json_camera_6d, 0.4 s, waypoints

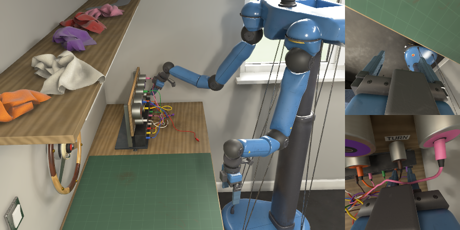R -130 -154 2263, -47 63 62, 1 -70 71, 27. L 242 326 1427, 3 88 48, -26 -45 85, 94. Base. Camera 1958, -3 -88 -48
{"right": {"position": [-0.130, -0.154, 2.263], "rotation": [-0.880, -0.347, -0.323, 0.013, -0.699, 0.715], "gripper": 0.027}, "left": {"position": [0.242, 0.326, 1.427], "rotation": [-0.965, 0.153, -0.213, -0.260, -0.455, 0.852], "gripper": 0.094}, "base": [0.000, 0.000, 0.000]}

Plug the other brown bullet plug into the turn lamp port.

{"right": {"position": [-0.054, -0.173, 2.251], "rotation": [-0.877, -0.473, 0.086, 0.401, -0.620, 0.674], "gripper": 0.027}, "left": {"position": [0.242, 0.326, 1.426], "rotation": [-0.965, 0.152, -0.214, -0.260, -0.455, 0.852], "gripper": 0.094}, "base": [0.000, 0.000, 0.000]}
